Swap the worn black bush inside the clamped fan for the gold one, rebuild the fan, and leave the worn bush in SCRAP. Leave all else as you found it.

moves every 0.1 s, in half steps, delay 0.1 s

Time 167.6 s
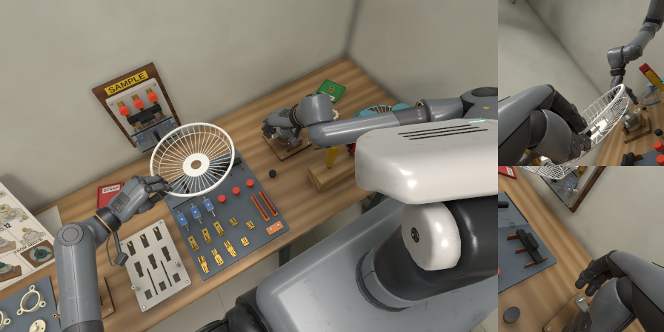C560 R506698392501600500421500561052t517513624i527581624m506581625r487540566e613639361 L430676336543573553454568443000t517458623i524446624m506449624r486457557e428659217

R528474578500472500500
R521492559500480500500
R515508537500488500500
R507510515
hold
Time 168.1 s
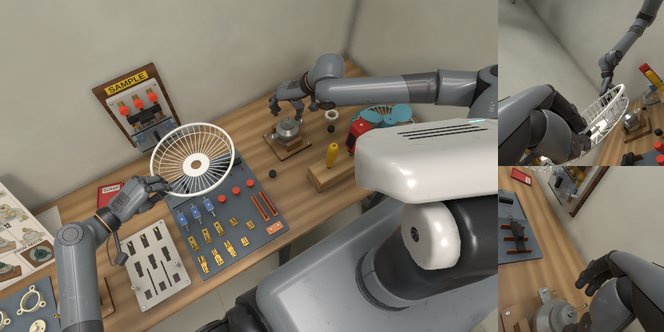C560 R512694410500600500409500542052t517513624i527581624m506581625r487540566e614628364 L429676336543573553454568443000t517458623i524446624m506449624r486457557e428659217

R500500498500500500500
hold
R500500500
R500504500t500505500i500497500m500497500
R500520500t500510500i499492500m500492500
R500536500t500513500i499488500m500488500
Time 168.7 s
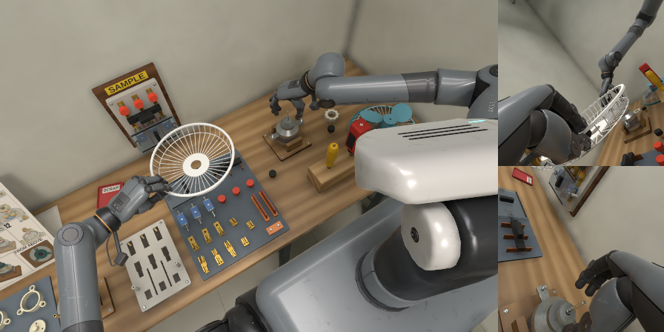C560 R512694410500600500409500542050t517513624i527580624m506580625r487540566e614629364 L429676336543573553454568443000t517458623i524446624m506449624r486457557e428659217

R500540500t500512500i499489500m500488500
R502536498t500510500i499489500m500489500
R502522498t500502499i500499500m500499499
Rt501505498i500499499m500500499r500501498
Rt501506498r500500497
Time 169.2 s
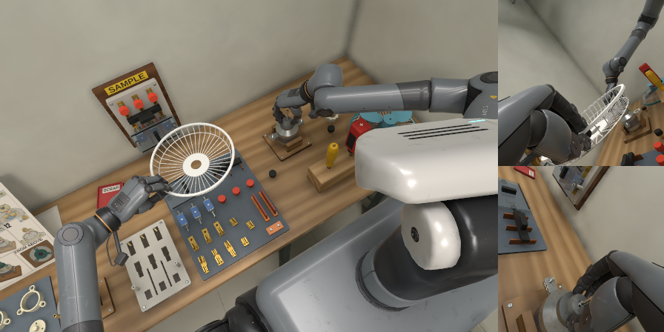C560 R512703410500600500409500542024t516526624i525567625m506566625r487540566e613633363 L430676336543573553454568443000t517458623i524446624m506449624r486457557e428659217

Rt501510498i500494499m500495499
Rt501510498m500494499r500500497
Rt502511498i499493499r500500497
R500500500t502512497m500494498
R500492500t502514497i499493499r500500497
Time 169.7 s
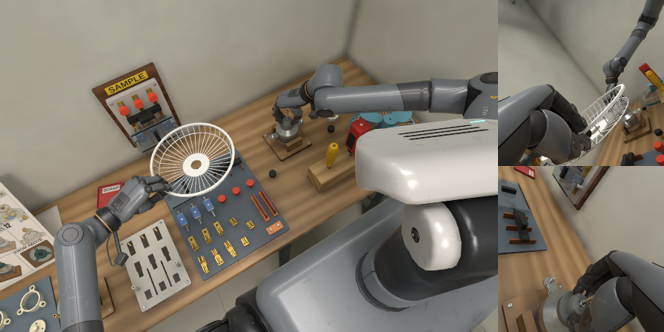C560 R512703410500600500409500542022t516527623i525567624m506565624r487540562e613633363 L430676336543573553454568443000t517458623i524446624m506449624r486457557e428659217

R500484500t502515496i499492498m500494498
R500470502
R500460500t502515496m500493498r500501498
R500454500
R500450500
